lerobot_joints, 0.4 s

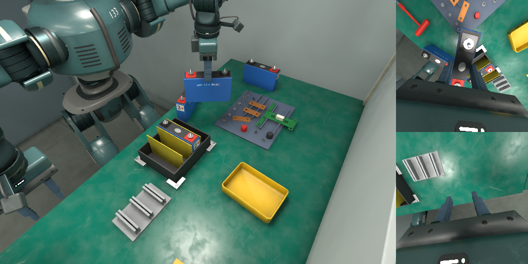R joints 102 75 -90 110 -84 99 -150, 401 -372 991, 0 0 -100, 8 -100 0, 46. L joints 109 43 -92 111 -73 96 -71, 405 157 1034, -1 0 -100, 65 -76 0, 39. Torso joints 356. Base. Camera 791 -312 1425, -47 49 -73, 76 65 -4
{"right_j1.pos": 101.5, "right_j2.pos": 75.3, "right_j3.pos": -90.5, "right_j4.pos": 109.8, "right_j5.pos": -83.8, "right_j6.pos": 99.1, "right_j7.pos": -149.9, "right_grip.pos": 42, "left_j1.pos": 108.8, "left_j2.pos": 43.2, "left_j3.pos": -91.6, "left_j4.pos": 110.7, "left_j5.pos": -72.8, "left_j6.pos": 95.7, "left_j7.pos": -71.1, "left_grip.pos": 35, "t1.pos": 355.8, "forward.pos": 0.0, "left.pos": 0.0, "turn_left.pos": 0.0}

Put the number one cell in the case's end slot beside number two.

{"right_j1.pos": 101.5, "right_j2.pos": 75.4, "right_j3.pos": -90.5, "right_j4.pos": 109.9, "right_j5.pos": -83.8, "right_j6.pos": 99.0, "right_j7.pos": -149.9, "right_grip.pos": 42, "left_j1.pos": 106.2, "left_j2.pos": 28.5, "left_j3.pos": -89.2, "left_j4.pos": 105.9, "left_j5.pos": -73.4, "left_j6.pos": 94.2, "left_j7.pos": -92.7, "left_grip.pos": 26, "t1.pos": 356.5, "forward.pos": 0.0, "left.pos": 0.0, "turn_left.pos": 0.0}
